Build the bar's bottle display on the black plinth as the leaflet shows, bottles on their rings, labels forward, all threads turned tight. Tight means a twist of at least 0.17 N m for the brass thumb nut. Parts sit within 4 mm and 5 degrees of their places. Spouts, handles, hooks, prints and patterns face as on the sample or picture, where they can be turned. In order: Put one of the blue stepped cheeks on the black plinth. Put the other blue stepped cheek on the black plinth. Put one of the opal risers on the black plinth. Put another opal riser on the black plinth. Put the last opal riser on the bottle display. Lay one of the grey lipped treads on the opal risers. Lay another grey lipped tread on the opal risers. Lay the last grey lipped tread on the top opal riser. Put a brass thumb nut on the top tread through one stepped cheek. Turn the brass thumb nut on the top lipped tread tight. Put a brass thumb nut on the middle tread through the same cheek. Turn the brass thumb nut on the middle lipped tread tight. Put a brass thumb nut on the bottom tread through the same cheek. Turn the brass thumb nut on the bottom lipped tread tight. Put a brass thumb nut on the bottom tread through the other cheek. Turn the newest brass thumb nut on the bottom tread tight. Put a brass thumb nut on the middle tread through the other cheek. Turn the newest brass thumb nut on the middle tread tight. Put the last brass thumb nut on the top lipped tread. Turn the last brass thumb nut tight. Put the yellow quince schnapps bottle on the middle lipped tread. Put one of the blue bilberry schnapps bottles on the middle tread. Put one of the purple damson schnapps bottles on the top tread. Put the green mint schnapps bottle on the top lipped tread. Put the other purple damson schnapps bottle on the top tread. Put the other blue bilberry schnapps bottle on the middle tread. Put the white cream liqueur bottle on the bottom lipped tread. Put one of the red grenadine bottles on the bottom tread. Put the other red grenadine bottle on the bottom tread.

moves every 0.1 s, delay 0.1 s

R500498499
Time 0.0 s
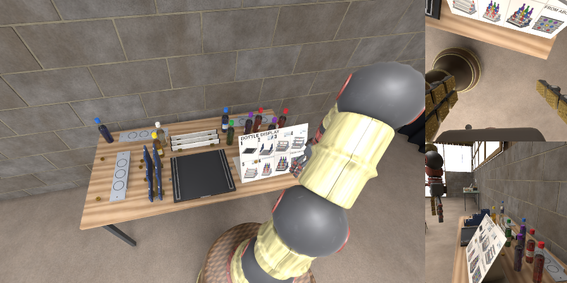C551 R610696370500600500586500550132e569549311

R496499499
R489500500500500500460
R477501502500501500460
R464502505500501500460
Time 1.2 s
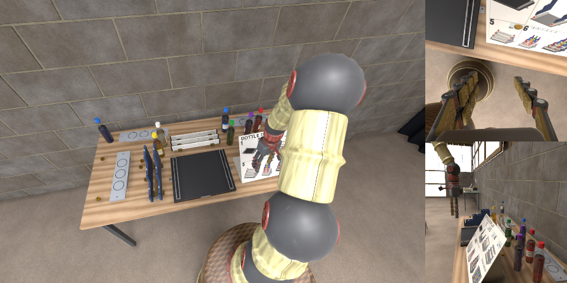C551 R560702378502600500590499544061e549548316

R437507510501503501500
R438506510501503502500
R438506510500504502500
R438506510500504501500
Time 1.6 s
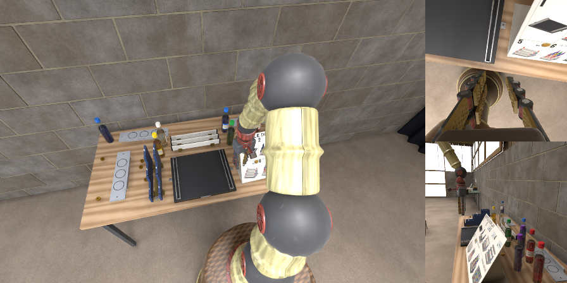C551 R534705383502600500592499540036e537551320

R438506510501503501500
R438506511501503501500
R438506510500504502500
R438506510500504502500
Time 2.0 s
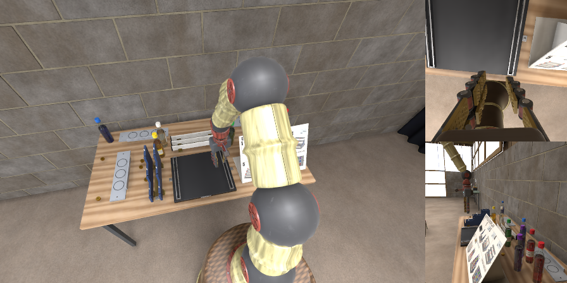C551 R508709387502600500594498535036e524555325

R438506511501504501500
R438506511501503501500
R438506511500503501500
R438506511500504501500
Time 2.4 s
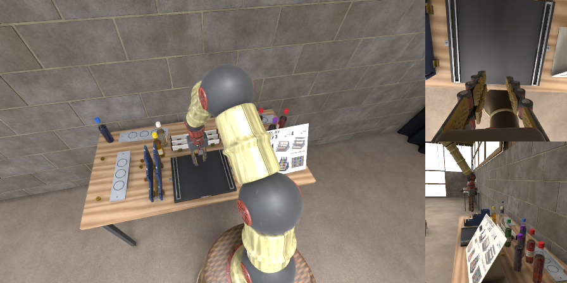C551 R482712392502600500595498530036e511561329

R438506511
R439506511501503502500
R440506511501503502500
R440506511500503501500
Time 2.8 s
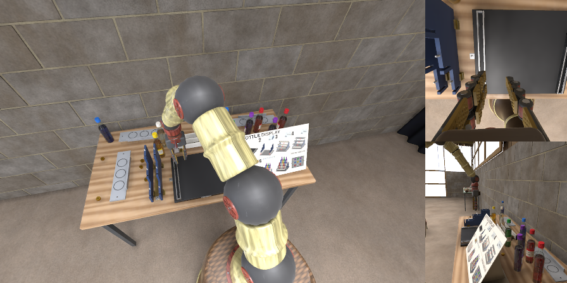C551 R456715396502600500597498525036e497569333

R441506511500502501500
R442506511501502501500
R450505510501502501500
R460503508
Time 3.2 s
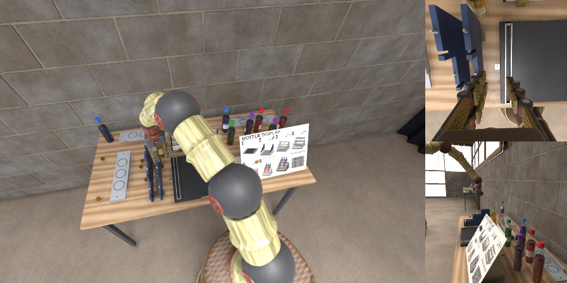C551 R431719400503600500597497522036e483580336

R472501505500501502500
R483500503
R492499502
hold
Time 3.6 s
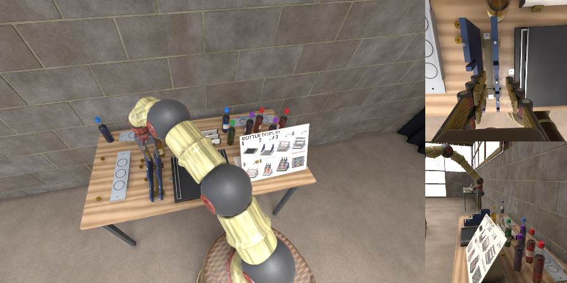C551 R420720402502600500598498521036e477588337

hold
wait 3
R502497499
R503496499
hold
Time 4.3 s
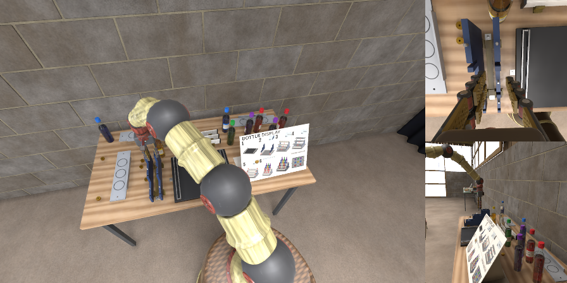C551 R420720402501600500598499521036e476588337

hold
hold
R502505499
R503512499
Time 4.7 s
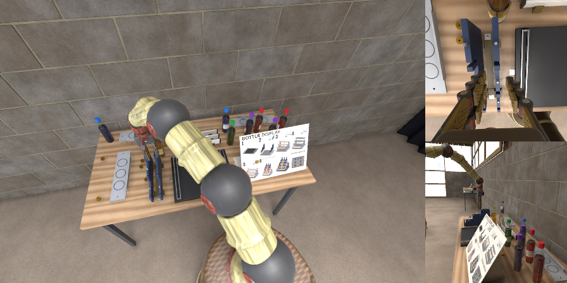C551 R420720402501600500598499521036e476588337

R504521499
R503527500
R503534499
R502536499
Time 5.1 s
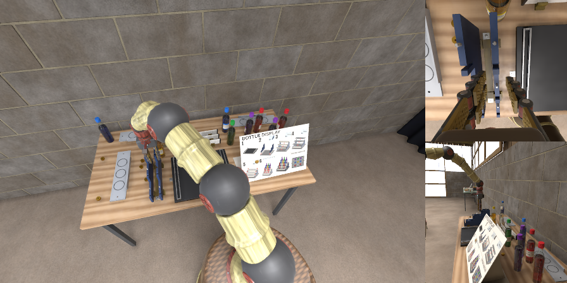C551 R421728402501600500598499521036e475593339

R502531499
R501523499501500500500
R501515499
R502511499
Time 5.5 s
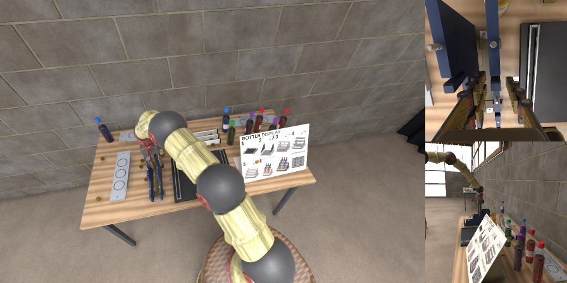C551 R421742402502600500598498521036e473602342

R502504500
hold
hold
R501498499500500500464
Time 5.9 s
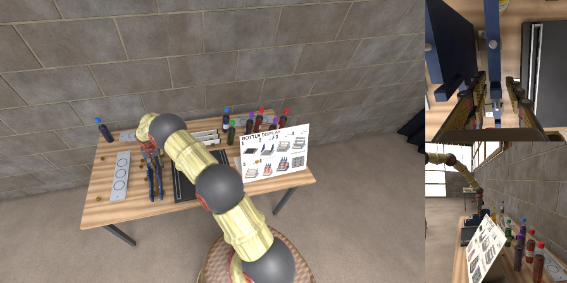C551 R421745402502600500598498521036e472605342

hold
hold
hold
hold
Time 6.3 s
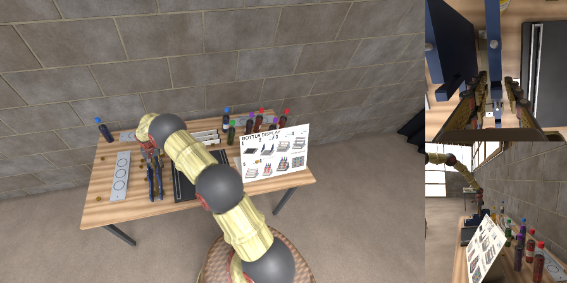C551 R421746402502600500598498521024e472605342

hold
hold
hold
hold
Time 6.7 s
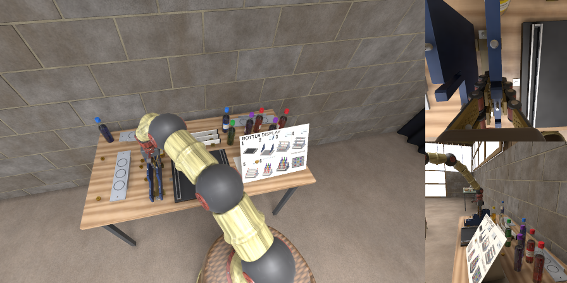C551 R421746402502600500598498521011e472605342

hold
hold
hold
R502492499
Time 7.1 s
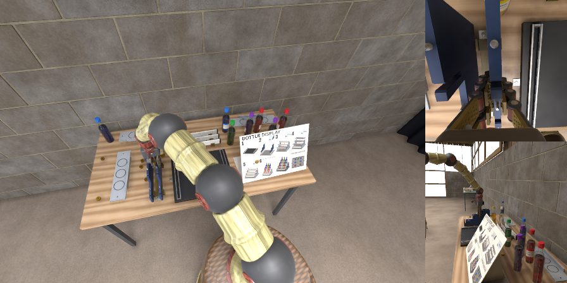C551 R421746402502600500598498521011e472605342

R503484500
R507471501
R515462502
R530462504
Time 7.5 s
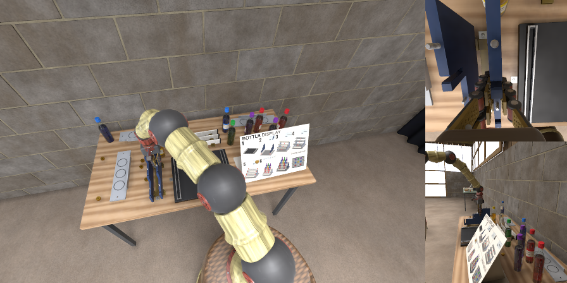C551 R423738402502600501598498521011e474600341

R544469507
R556480509
R561489511
R563496511
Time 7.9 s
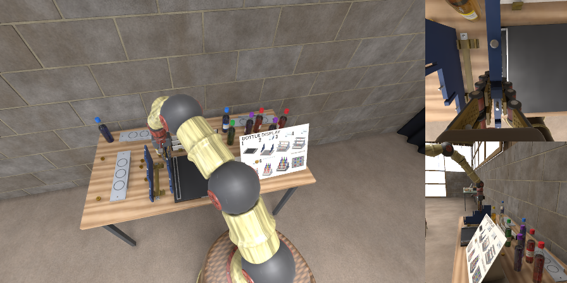C551 R442728406501600501598499521011e484587341

R563499511
R564502510
R564504510
R564506509
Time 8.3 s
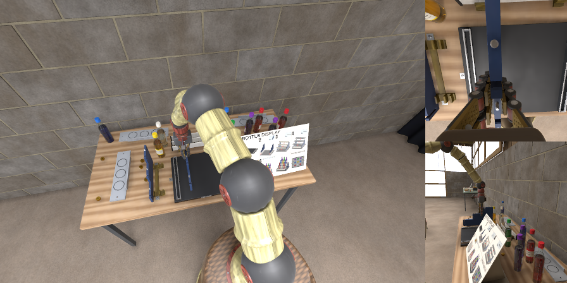C551 R468729411501600500598499521011e498582344

R564506510
R564506510
R563506510
R561506510
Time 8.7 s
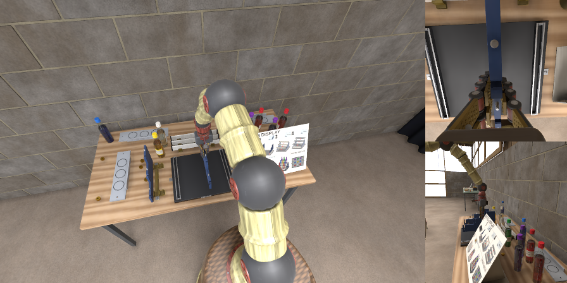C551 R494732415501600500598499521011e512582349

R557505509
R549504508
R539503506
R525502503
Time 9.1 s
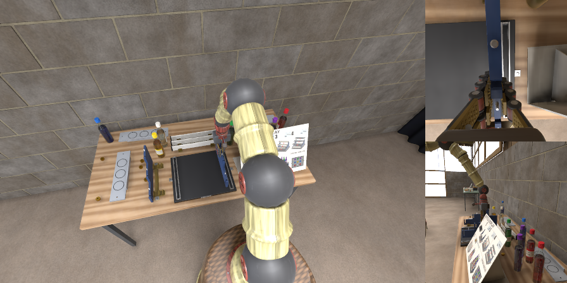C551 R517735419501600500598499521011e524583353

R514500501
R506498500
hold
hold
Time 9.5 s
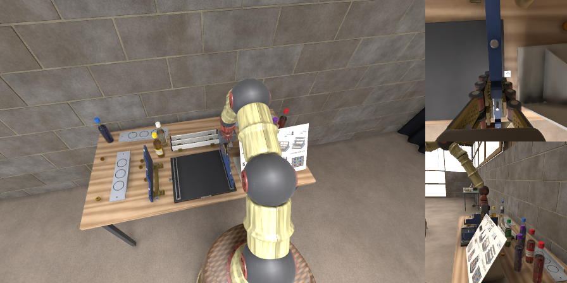C551 R522736420502600500598498521011e528584354

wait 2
R499497499
R498497498
R498497498
hold
R499497499
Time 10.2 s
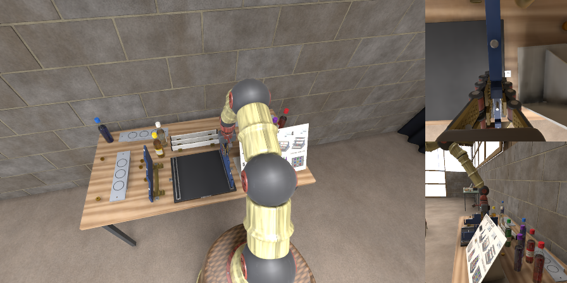C551 R522736420502600500598498521011e528584354

hold
hold
R500501499
R500506498
R500508498
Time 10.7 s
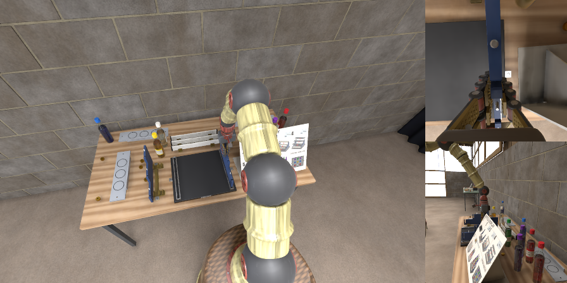C551 R522737420502600500598498521011e528585354

R499506499
R499506499
R500508498
R500507498
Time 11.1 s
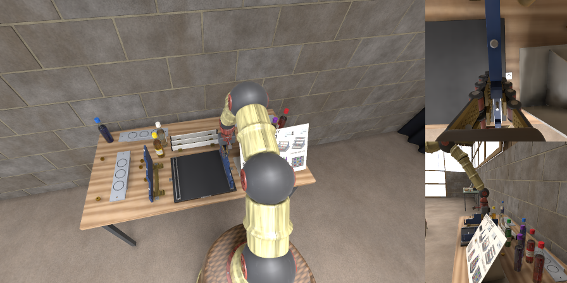C551 R522741420502600500598498521011e528588356

R500504498
R500501499
hold
hold
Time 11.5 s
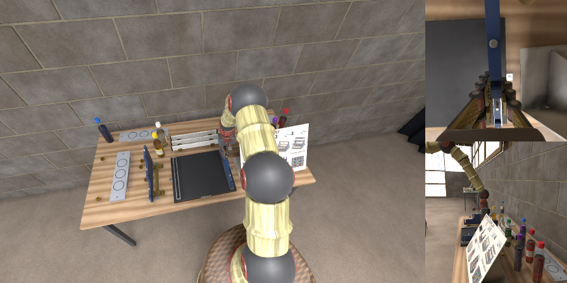C551 R522743421501600500598499521011e528589357

R500501498500500499519
hold
hold
hold
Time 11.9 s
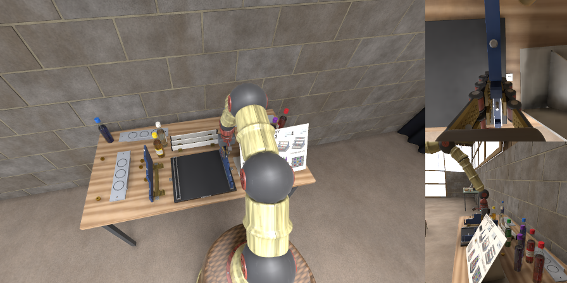C551 R522743421502600501598498521011e528590357

hold
R499498498500500500500
hold
hold
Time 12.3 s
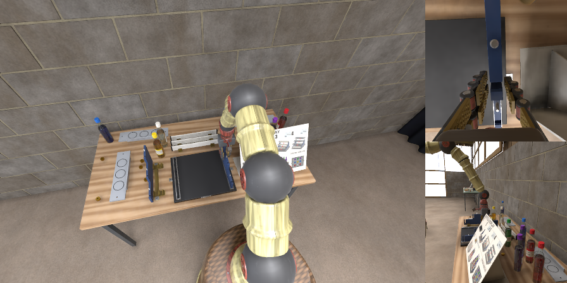C551 R522744420502600500598498521030e528590357

R500495499
R500488499
R499479499
R497470497
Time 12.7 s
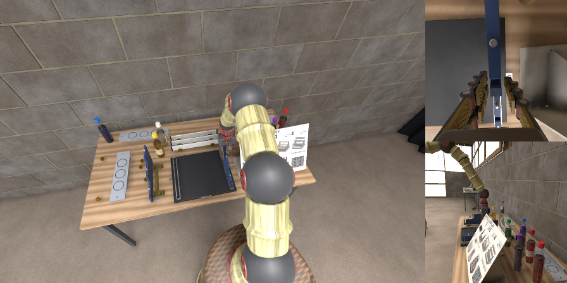C551 R522741420502600500598498521030e528589356

R488466493500500500506
R474468487
R459476482
R447483479
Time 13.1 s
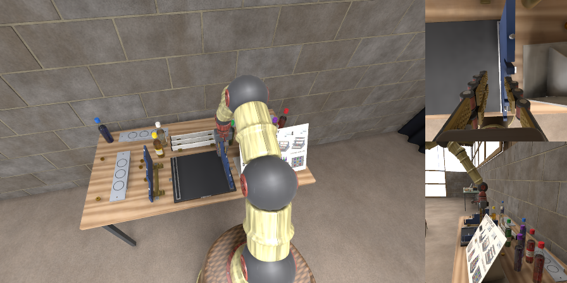C551 R514729417502600501598498521031e525579350

R440489479
R437492482
R437494484
R436495487
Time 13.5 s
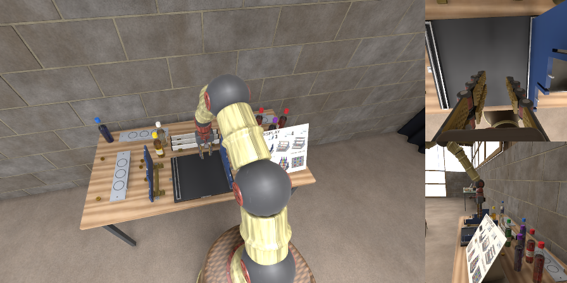C551 R486724409503600500598497521036e509575343

R435495489
R435495492
R435495493
R435496494
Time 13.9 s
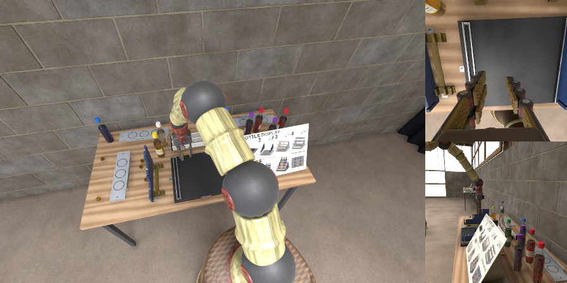C551 R462723405503600500598497521036e498577341

R435495495
R436495495
R437495495500500502500
R438495494
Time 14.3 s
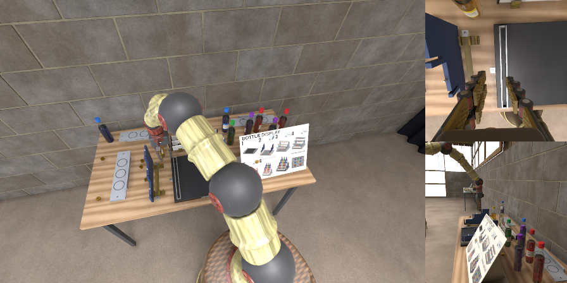C551 R434722403503600500598497521036e484583338

R444495494
R454495494
R466496495
R479497496
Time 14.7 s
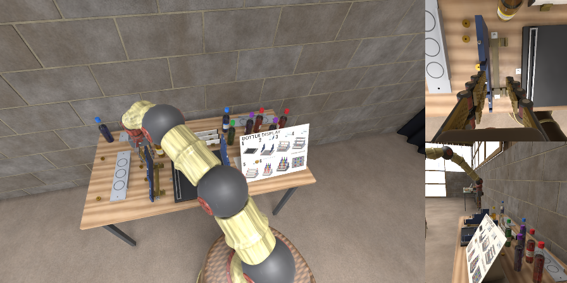C551 R412721400502600500598498521036e473591336

R490498497
R497497499
R500497500
hold
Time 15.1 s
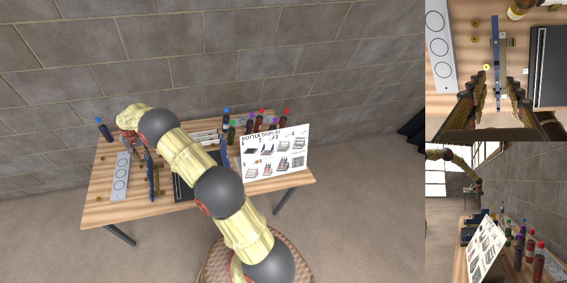C551 R407720399502600500598498521036e470594335

hold
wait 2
R503498500
R504498500
hold
